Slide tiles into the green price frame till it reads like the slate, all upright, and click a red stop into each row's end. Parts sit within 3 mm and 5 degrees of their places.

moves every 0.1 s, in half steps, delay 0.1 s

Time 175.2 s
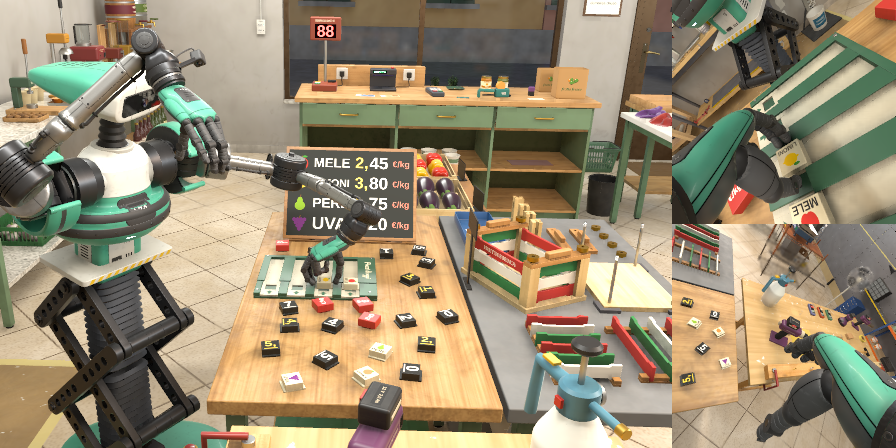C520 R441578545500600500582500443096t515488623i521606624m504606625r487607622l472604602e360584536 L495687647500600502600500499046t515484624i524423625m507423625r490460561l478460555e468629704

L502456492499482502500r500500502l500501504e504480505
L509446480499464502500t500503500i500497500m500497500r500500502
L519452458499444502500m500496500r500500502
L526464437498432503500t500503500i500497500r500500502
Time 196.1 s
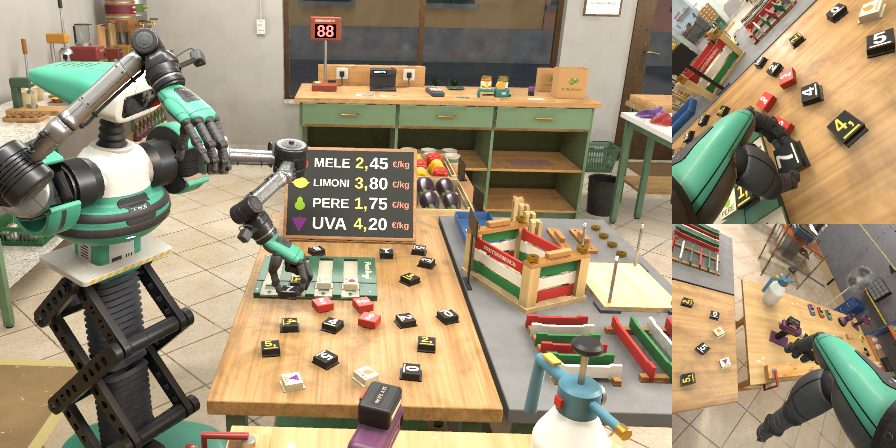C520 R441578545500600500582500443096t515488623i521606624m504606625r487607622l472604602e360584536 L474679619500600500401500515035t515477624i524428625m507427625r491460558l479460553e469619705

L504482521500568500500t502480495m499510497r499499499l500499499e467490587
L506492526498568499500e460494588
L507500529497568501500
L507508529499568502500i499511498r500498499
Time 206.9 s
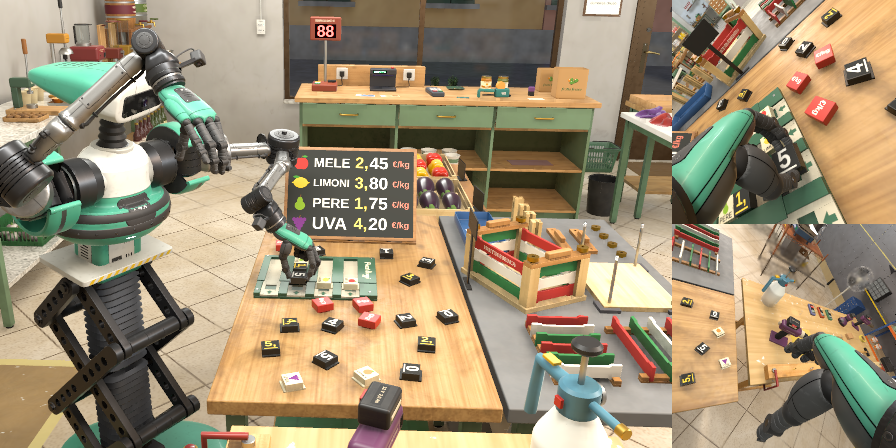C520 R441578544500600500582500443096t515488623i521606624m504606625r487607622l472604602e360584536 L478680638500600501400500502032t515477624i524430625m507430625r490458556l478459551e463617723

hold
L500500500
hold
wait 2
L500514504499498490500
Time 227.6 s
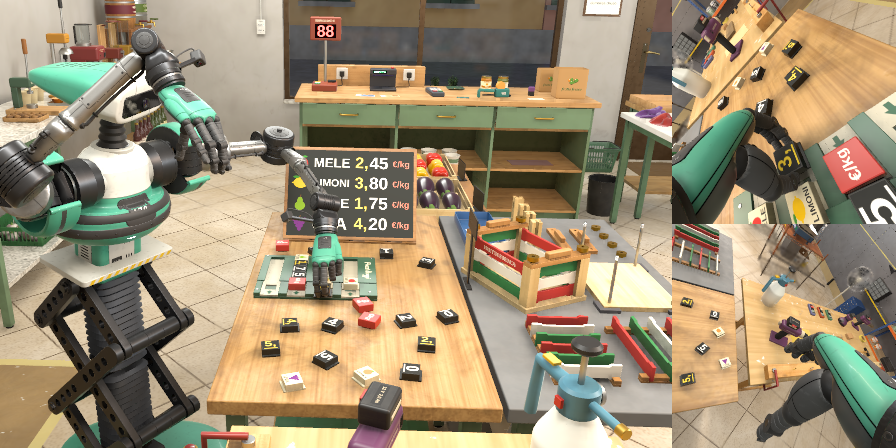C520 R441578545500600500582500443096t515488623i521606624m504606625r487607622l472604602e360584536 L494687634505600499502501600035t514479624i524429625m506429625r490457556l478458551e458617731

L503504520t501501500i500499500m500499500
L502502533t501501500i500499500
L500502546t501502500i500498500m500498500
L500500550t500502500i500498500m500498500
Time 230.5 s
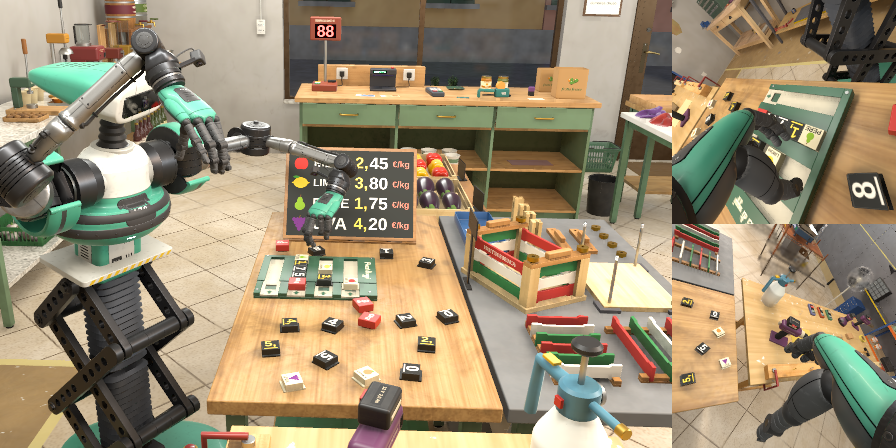C520 R441578545500600500582500443096t515488623i521606624m504606625r487607622l472604602e360584536 L490674690500600499564501577053t515487624i524420625m506420625r490460566l478461560e439616750

L489516574502536501500
Re498500499 L493520562502532501500e496508503
L494518543502522501500
L497512526503514499500
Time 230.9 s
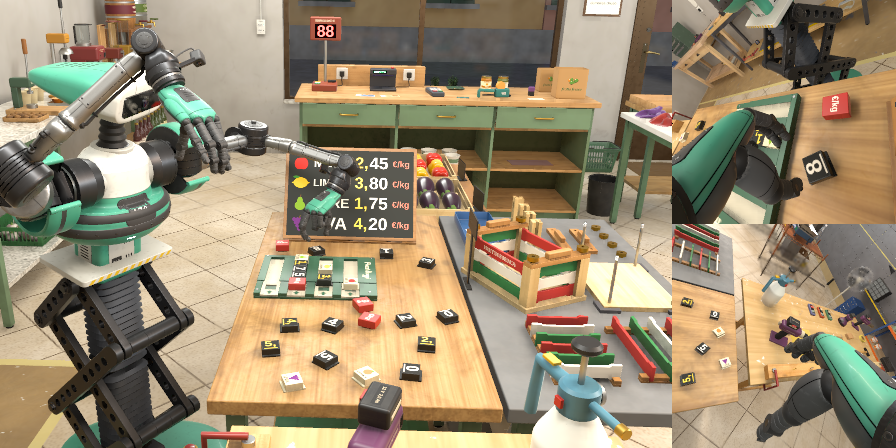C520 R441578545500600500582500443096t515488623i521606624m504606625r487607622l472604602e360584536 L487678706500600499583501556053t515487624i524420625m506420625r490460566l478461560e437616751

hold
hold
hold
L502514501500502500500
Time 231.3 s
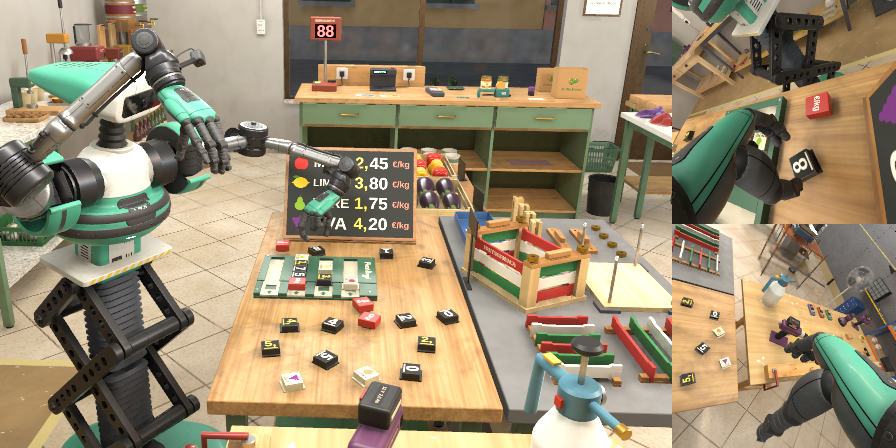C520 R441578545500600500582500443096t515488623i521606624m504606625r487607622l472604602e360584536 L487679710500600500586500551053t515487624i524420625m506420625r490460566l478461560e436617751

L502530501500506500500
L503540499
L501542498t500497500i500503500m500503500
L500534500t500491500i500509500m500508500
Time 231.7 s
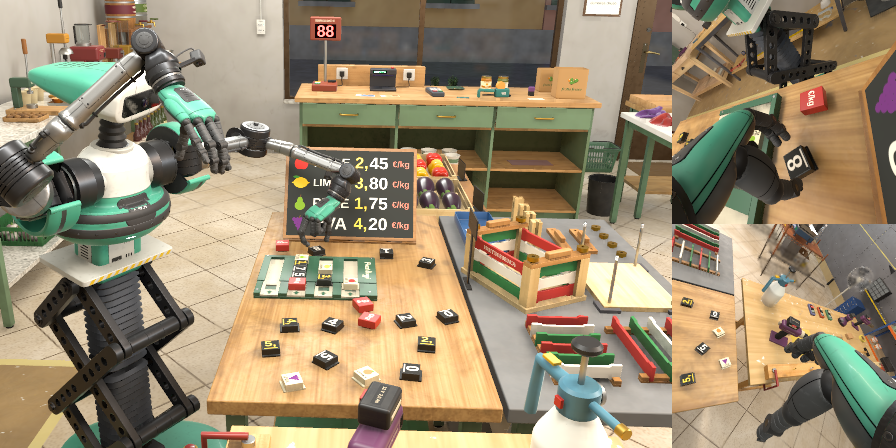C520 R441578545500600500582500443096t515488623i521606624m504606625r487607622l472604602e360584536 L488685710500600500587500549053t515487624i524420625m506420625r490460566l478461560e438617750

L499522502t500497500i500501500m500501500
L500512500t501490499i499504499m500504499r500500499l501500499
Lt500497500i500505500m500504500r500500501l501500500
Lt500497500i500505500r500500501
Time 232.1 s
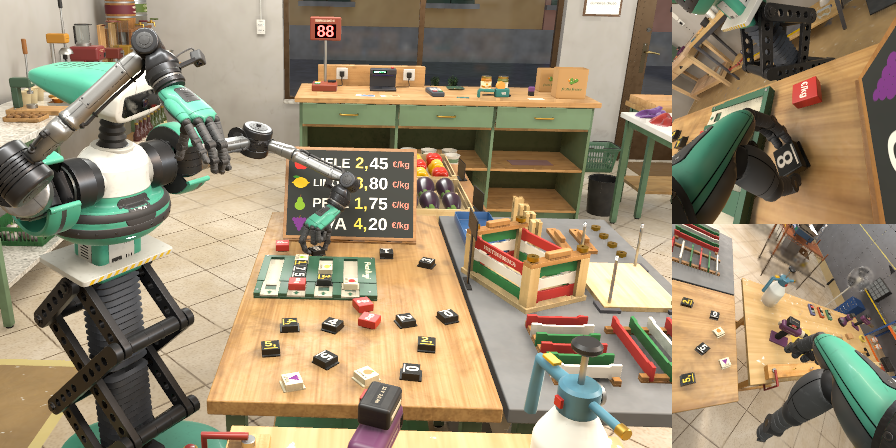C520 R441578545500600500582500443096t515488623i521606624m504606625r487607622l472604602e360584536 L488690710500600500587500549042t515480624i524424625m506424625r490460565l479461559e439617749

Li499500500m500501500
L500500500t501488498i499502499m500502499r500500498l500500499
Lt502480495i499507498m500506497r500500497l500500497
L500498500t502479494i499509498m500509497
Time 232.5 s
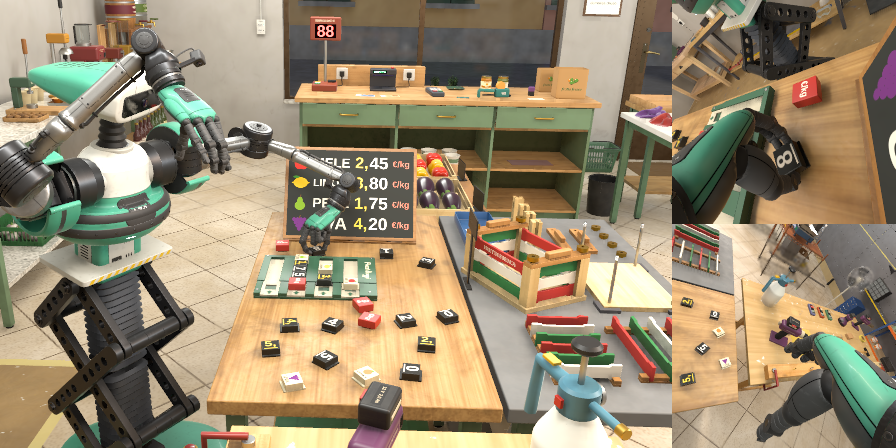C520 R441578545500600500582500443096t515488623i521606624m504606625r487607622l472604602e360584536 L488690710500600500587500549037t515478624i523426625m506426625r490460566l479461559e439617749

L500486500t501480495i499512498m500511497r500500497l501500497
L498472499500498500500r500500497
L499452493500490500500m499511497l500500498
L502438480500482500500r499500497l500500498
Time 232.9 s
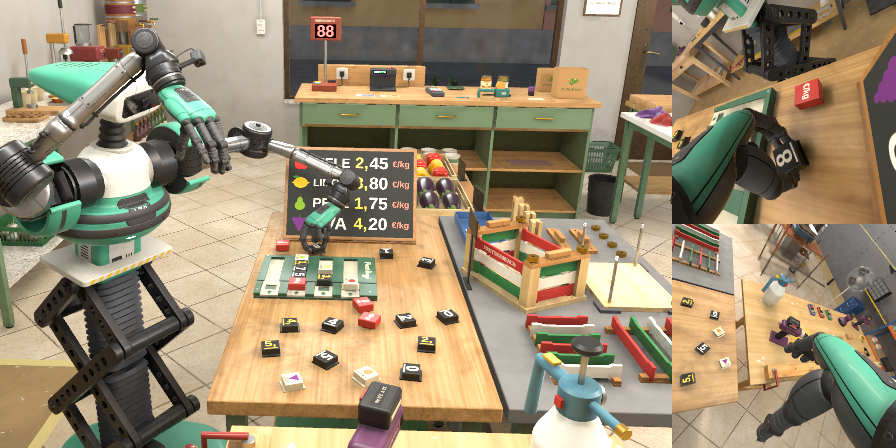C520 R441578545500600500582500443096t515488623i521606624m504606625r487607622l472604602e360584536 L488688710500600500587500549035t515476624i523427625m507427625r491460562l479461556e439617750

L503440454499474502500
L506452428499466502500r500499497l500499498
L509470411499464502500
L510484405500464500500
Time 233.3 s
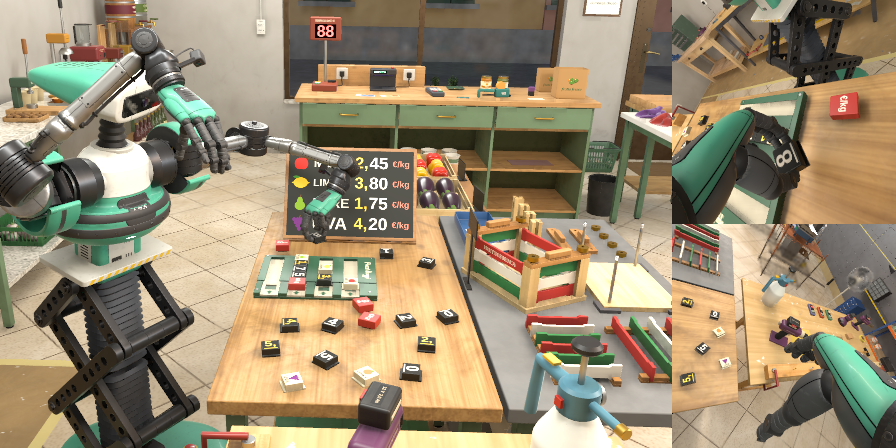C520 R441578545500600500582500443096t515488623i521606624m504606625r487607622l472604602e360584536 L488676700500600500576500565035t515477624i523427625m506427625r490460559l479460553e438616751

L510492405500462500500r500499498l500499499
L510496405500462500500
L509498402498462499500
L509500402498462499500r499498499l500499499
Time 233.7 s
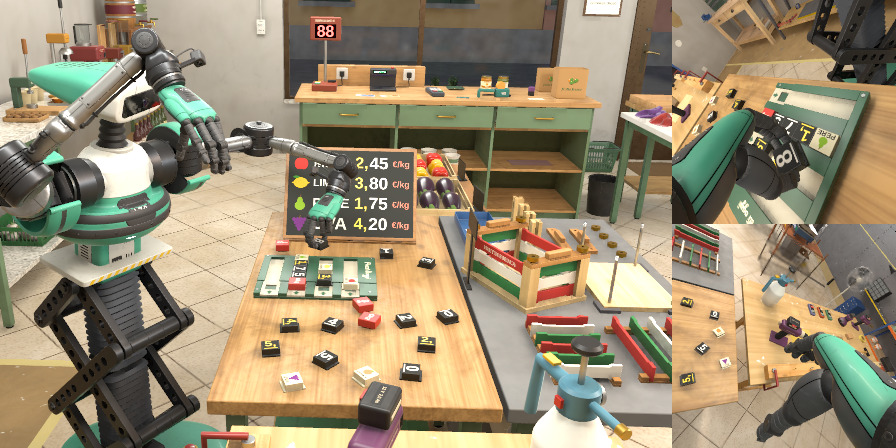C520 R441578545500600500582500443096t515488623i521606624m504606625r487607622l472604602e360584536 L491673680500600501556499583035t515477624i523427625m506427625r490458556l478459552e442616747

L511502403498462499500
L511506403498464499500
L509510402498464499500
L510514405498464499500e535494467
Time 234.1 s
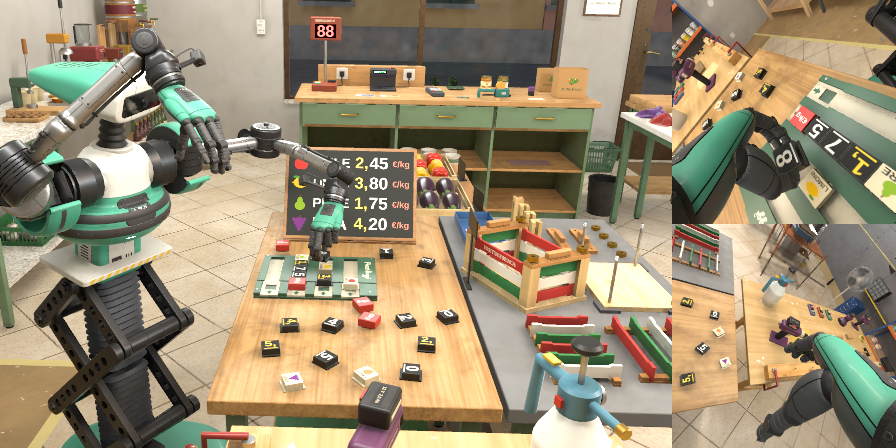C520 R441578545500600500582500443096t515488623i521606624m504606625r487607622l472604602e360584536 L493674659499600501531499595035t515477624i523427625m506427625r490457556l478458551e449616742

L509522418498466499500
L508524433498472499500
L502524455498480499500
L502518476499488497500
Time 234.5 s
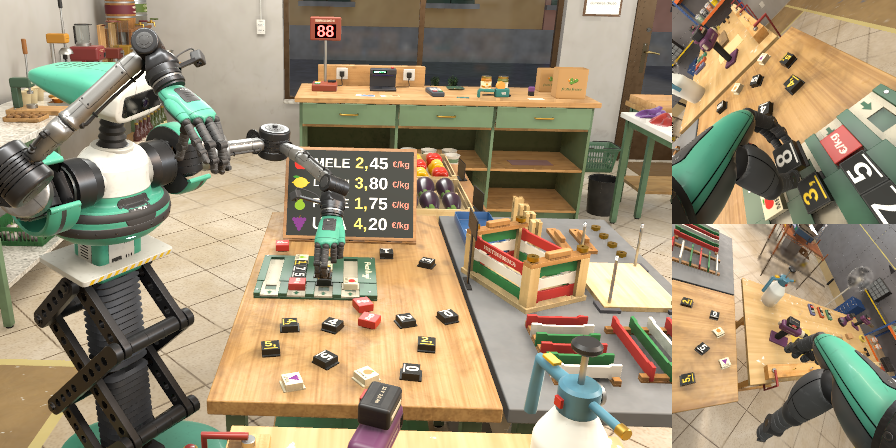C520 R441578545500600500582500443096t515488623i521606624m504606625r487607622l472604602e360584536 L494678641499600501507500600035t515477624i523427625m506427625r490457556l478458551e456615734

L500510491
hold
L500500500
hold
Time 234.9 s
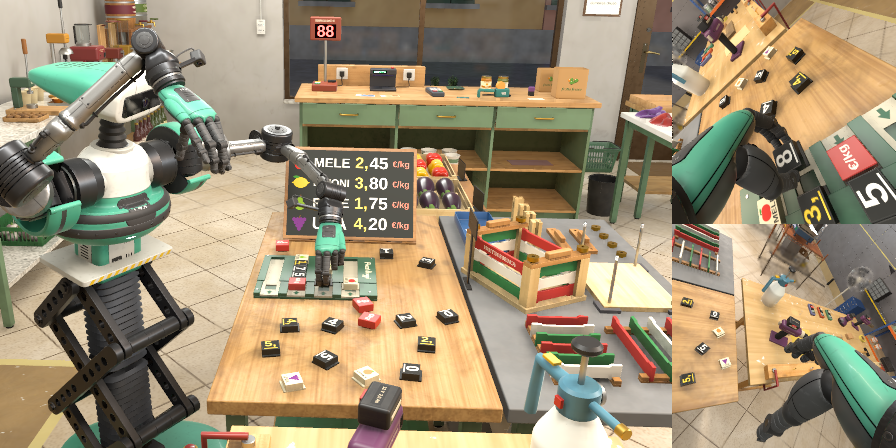C520 R441578545500600500582500443096t515488623i521606624m504606625r487607622l472604602e360584536 L495680638500600500502500600035t515477624i523427625m506427625r490457556l478458551e457615733

L500504500499500497500
L499522506500498488500
L499538511499498481500
L498532508499500486500
L499516502
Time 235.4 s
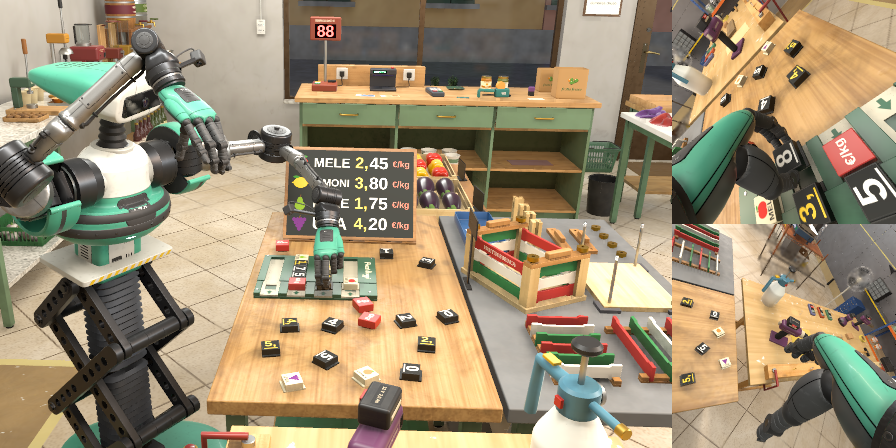C520 R441578545500600500582500443096t515488623i521606624m504606625r487607622l472604602e360584536 L495685639507600500501500600035t515477624i523427625m506427625r490457556l478458551e456616734

L496506500500500500500
L493504501499500506500
L496502503500500512500
L502504505500500516500t502485496i500508498m500507498
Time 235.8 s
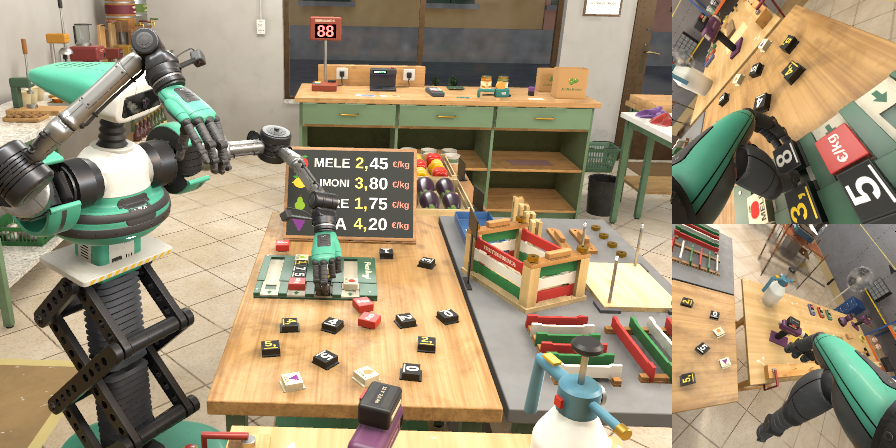C520 R441578545500600500582500443096t515488623i521606624m504606625r487607622l472604602e360584536 L494687639508600499501501600035t515477624i523427625m506427625r490457556l478458551e455617735

L505504512500500512500t501495499i500503499m500503499
L504504521t501501500i500499500m500499500
L503502536t500501500i500499500m500499500
L500502548t500502500i500498500m500499500
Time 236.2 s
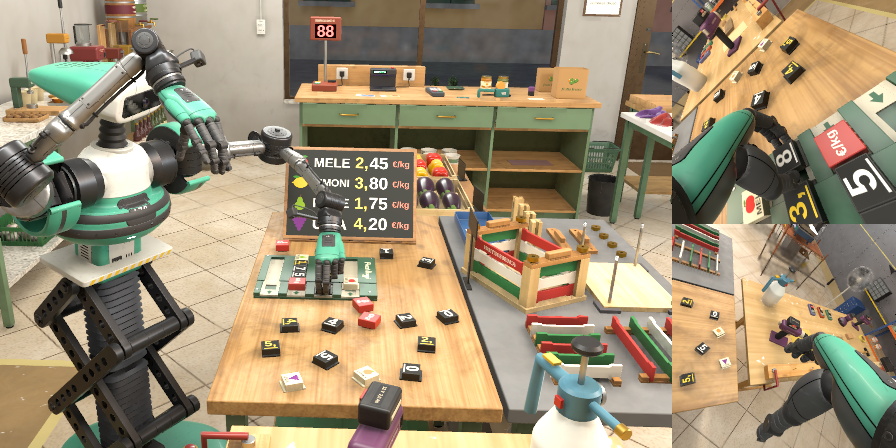C520 R441578544500600500582500443096t515488623i521606624m504606625r487607622l472604602e360584536 L495688641500600500501500600037t515478624i523426625m506426625r490457556l478458551e456617734

L499502555t500502500i500498500m500498500
L499502552t500507500i500495500m500495500r500501501l500501501
L500500537i500497500r500501502
L501498519m500498500r500502506l501502505
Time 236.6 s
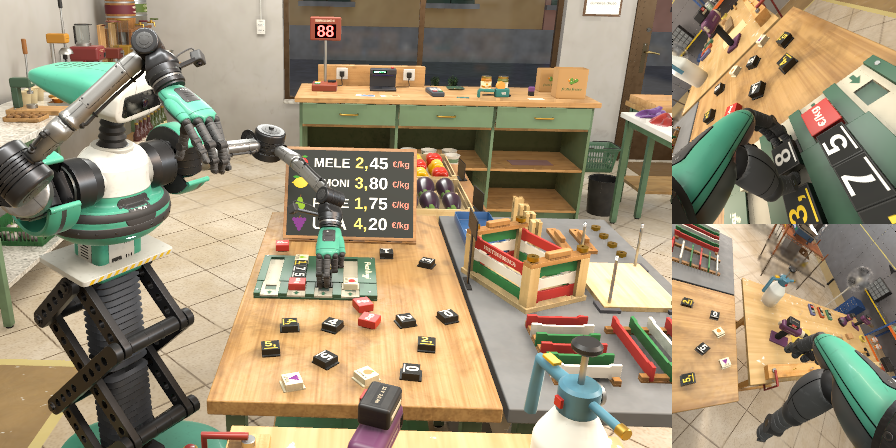C520 R441578545500600500582500443096t515488623i521606624m504606625r487607622l472604602e360584536 L495688652500600499501501600043t515481624i523423625m506423625r490457556l478458551e450617741

Lr500501504l501501503
L499498497m500501500r500503504l501501505
L500498496r500501505l500501504
Ll500501504
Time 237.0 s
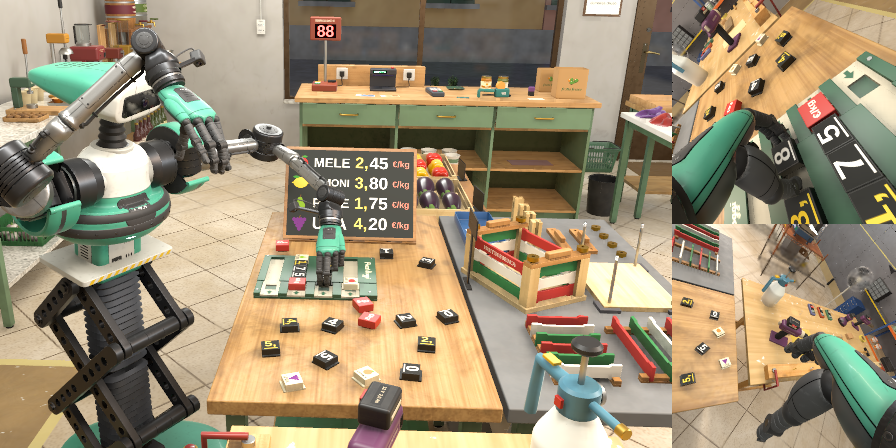C520 R441578545500600500582500443096t515488623i521606624m504606625r487607622l472604602e360584536 L495688654500600500501500600050t515485624i523421625m506421625r490460561l478460555e448617742

Lr500499503
Ll501500501
L500498500
L500486500
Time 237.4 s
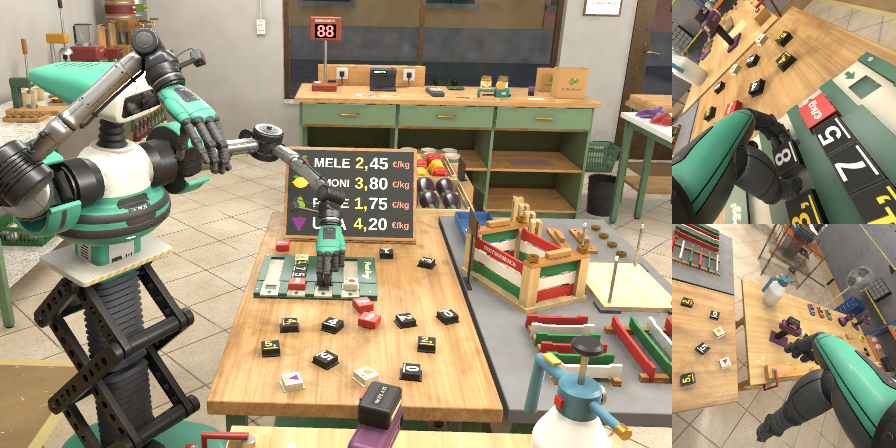C520 R441578545500600500582500443096t515488623i521606624m504606625r487607622l472604602e360584536 L495688654500600500501500600050t515486624i523421625m506421625r490460566l479461560e449617742

L498472499
L493450487500492500500
L485438469500482500500t500502500i500498500m500498500
L473452434502474501500
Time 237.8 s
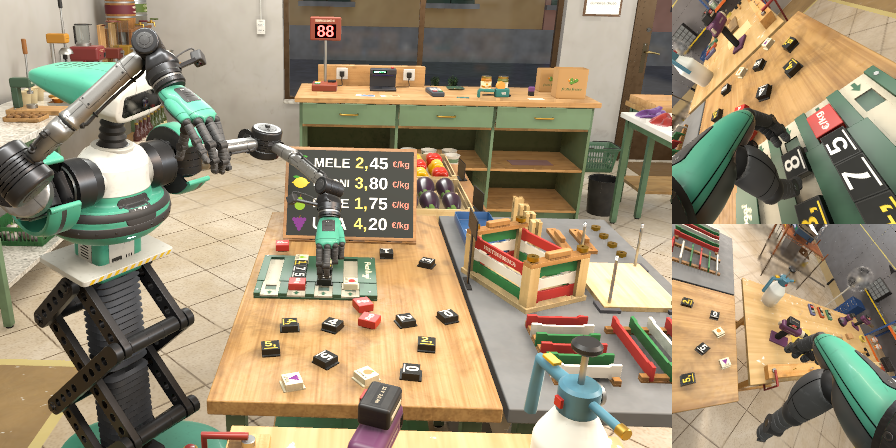C520 R441578545500600500582500443096t515488623i521606624m504606625r487607622l472604602e360584536 L494680652501600500497500600050t515486624i523421625m506421625r490460566l479461560e448616743

L461474405502468501500
L458492399499468502500e542490457
L464498413497472501500e538488457
L476500441500480500500e528492465
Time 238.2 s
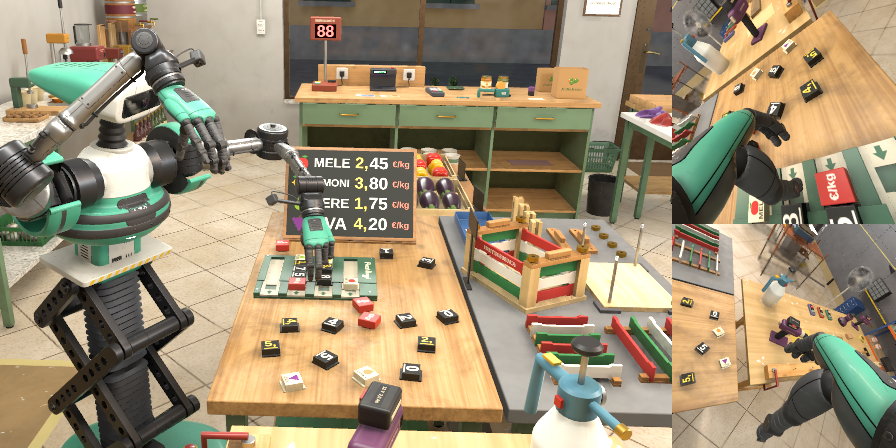C520 R441578544500600500582500443096t515488623i521606624m504606625r487607622l472604602e360584536 L486676633500600500475500597053t515487624i524419625m506419625r490460566l479461560e453615737

L483500465500488500500e517500477
L491500483
hold
hold
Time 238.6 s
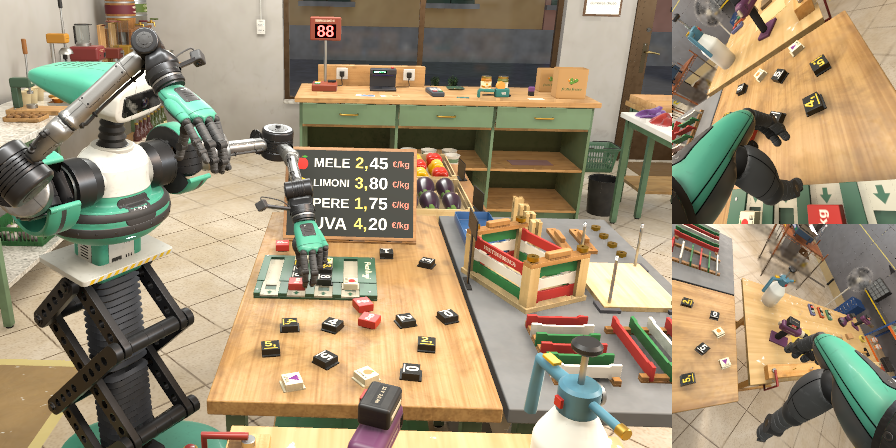C520 R441578545500600500582500443096t515488623i521606624m504606625r487607622l472604602e360584536 L483676626500600500467500595053t515487624i524419625m506419625r490460566l479461560e458614731

hold
B502498500
B506492500
B511483500
B517474500
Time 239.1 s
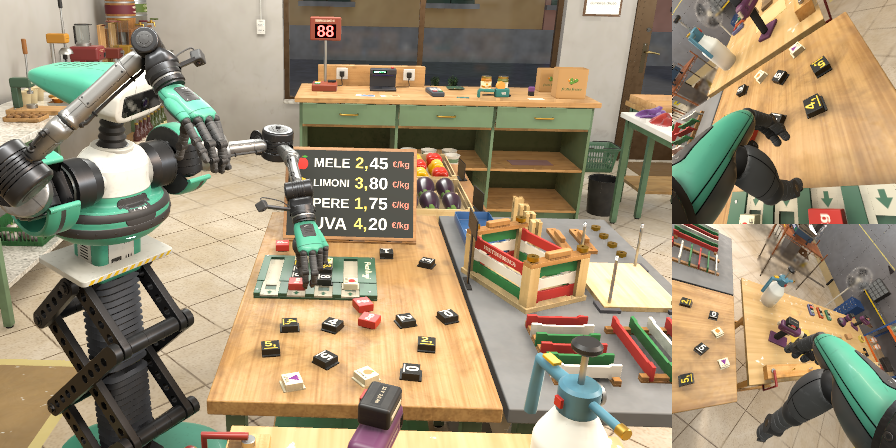C520 R441577543500600500582500443096t515488623i521606624m504606625r487607622l472604602e360584534 L483676625500600500467500595053t515487624i524419625m506419625r490460566l479461560e458614729

B523467500
B527460500
B531454500
B534449500
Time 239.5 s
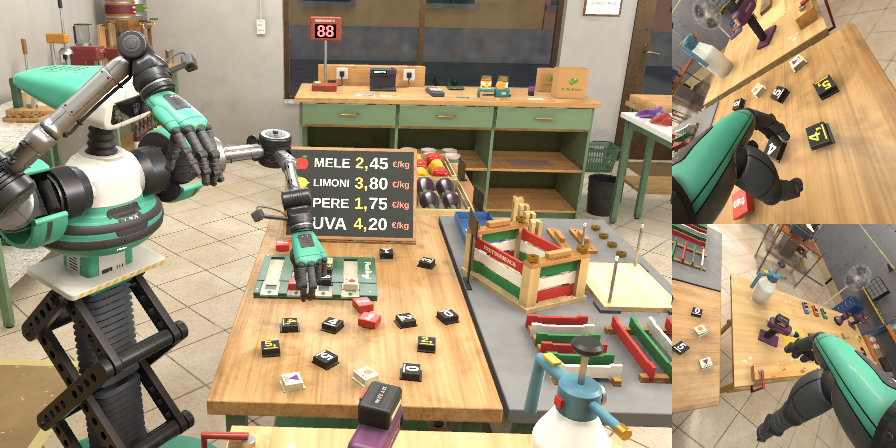C520 R441578523500600500582500443096t515488623i521606624m504606625r487607622l472604602e359584518 L483676605500600500467500595053t515487624i524419625m506419625r490460566l479461560e458614713

B536446500
B538444500
B538443500
B537445501
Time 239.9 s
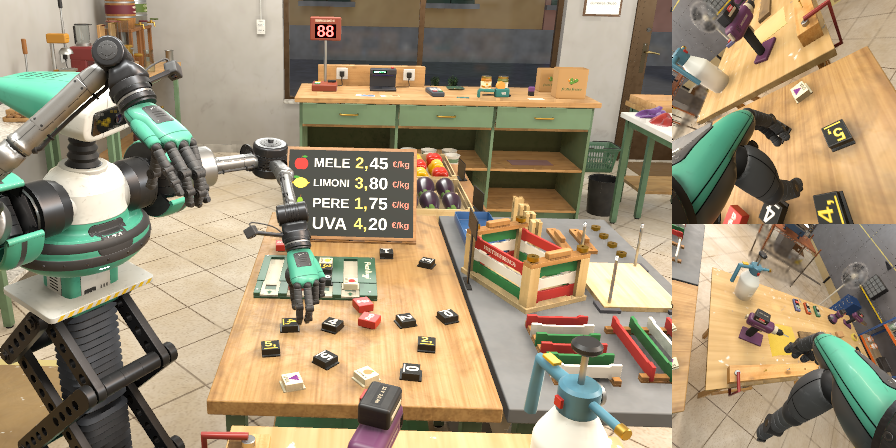C520 R440578495500600500582500443096t515488623i521606624m504606625r487607622l472604602e359584490 L483676577500600500467500595053t515487624i524419625m506419625r490460566l479461560e457614685

B535448501
L500498504 B532452500
B528457500
B524464500
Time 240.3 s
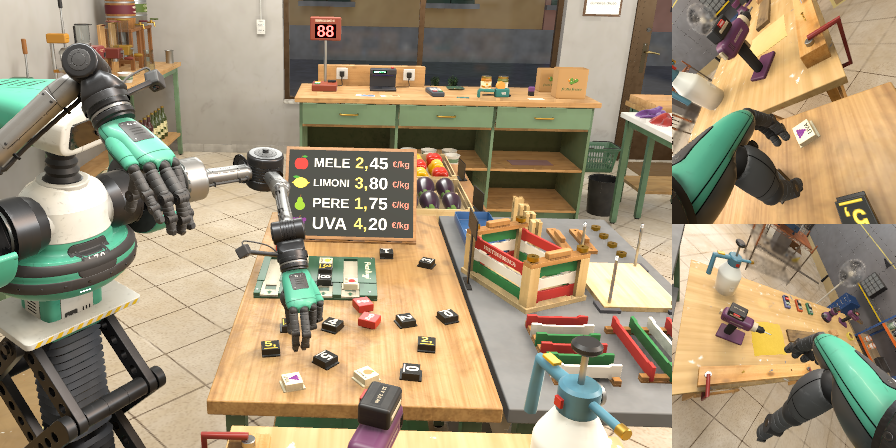C520 R440578468500600500582500443096t515488623i521606624m504606625r487607622l472604602e359584463 L482676550500600500467500595053t515487624i524419625m506419625r490460566l479461560e457614658

B519472500
B514481500
B507490500
hold
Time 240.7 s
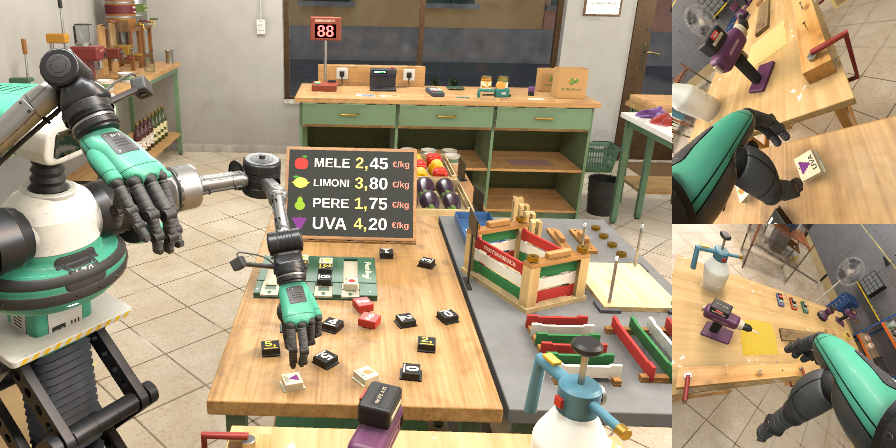C520 R440578454500600501582500443096t515488623i521606624m504606625r487607622l472604602e359584448 L482676537500600501467499595053t515487624i524419625m506419625r490460566l479461560e457614643

hold
hold
hold
hold
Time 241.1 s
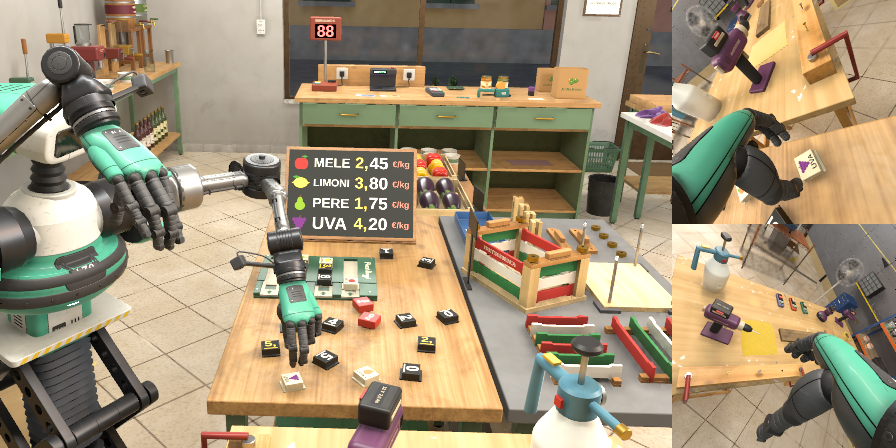C520 R440578456500600500582500443096t515488623i521606624m504606625r487607622l472604602e359584447 L482675538500600500467500595053t515487624i524419625m506419625r490460566l479461560e457614642

hold
hold
hold
L499514502
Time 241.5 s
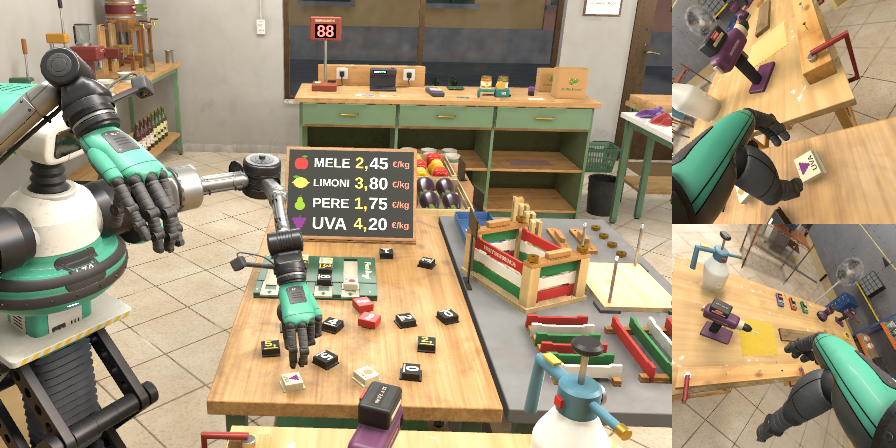C520 R440578455500600500582500443096t515488623i521606624m504606625r487607622l472604602e359584447 L482676537500600500467500595053t515487624i524419625m506419625r490460566l479461560e457614642

L499528502
L497534501
L499534502
L499540502
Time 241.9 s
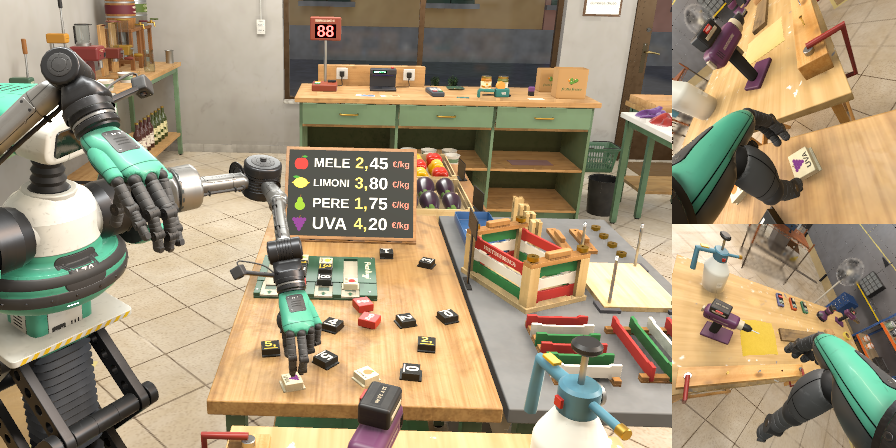C520 R440578455500600500582500443096t515488623i521606624m504606625r487607622l472604602e359584447 L482681538500600500468500595053t515487624i524419625m506419625r490460566l479461560e457615642

L499542502t500497500i500503500m500502500
L499534502t500491500i500508500m500508500
L500522500t500498500i500501500m500501500
L500512500t501491499i500503499m500503499r500500499l500500499
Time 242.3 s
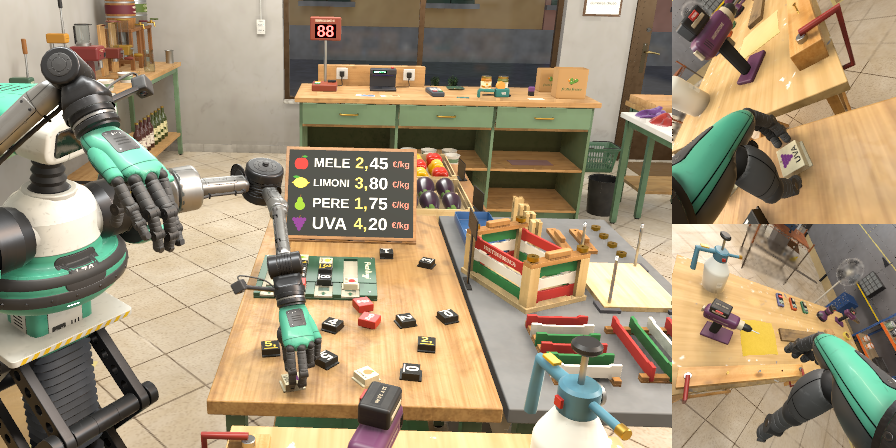C520 R440578455500600500582500443096t515488623i521606624m504606625r487607622l472604602e359584447 L482689538500600500467500595043t515482624i524424625m506424625r490460566l479461560e457617641

L500506500t500498500i500504500m500504500r500500501l500499500
Lt500497500i500504500m500504500l500500501
Lt500503501i500500501m500500501r500500501l500500501
Lt501493499i500501500m500501500r500500499l500500499
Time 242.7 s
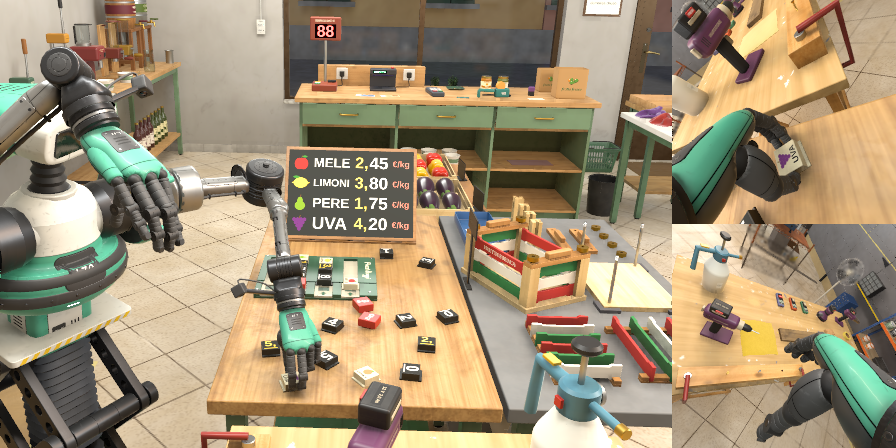C520 R440578455500600500582500443096t515488623i521606624m504606625r487607622l472604602e359584447 L482690538500600500467500595039t515480624i524427625m506426625r490460567l479461560e458618640

Lt501485497i499506499m500505498r500500497l500500497
L500498500t501478495i499511498m500510497l501500497
L500486500m500510497r500500497l501499497
L499470502i499511498m500511497r500500497
